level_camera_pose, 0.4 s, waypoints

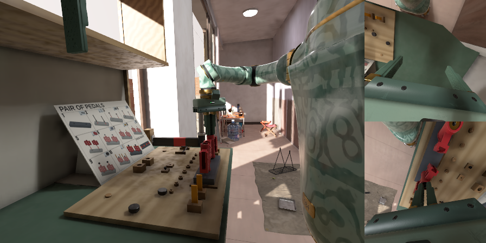R 96 136 708, 1 100 0, -94 1 -35, 8. L -126 -63 164, 0 100 0, -24 0 -97, 110. Base. Camera 1078, -1 13 99, 100 5 0
R524534427501600500406501465008 L468484291500600500476500403110 B500500500

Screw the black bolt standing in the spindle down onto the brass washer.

R524534427500600501406500466036
